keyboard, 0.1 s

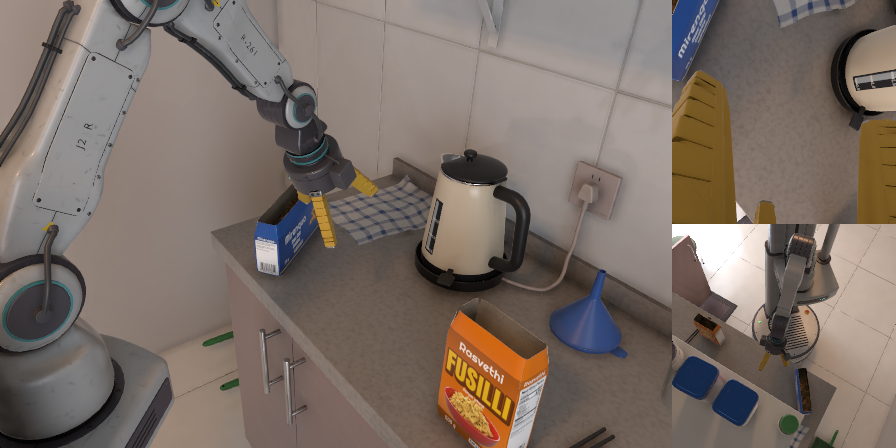R 6 484 822, 29 90 32, 87 -39 29, 101. Camera 662, 0 52 85, 100 -1 0

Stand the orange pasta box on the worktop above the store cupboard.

> d14 r3 s19 e3
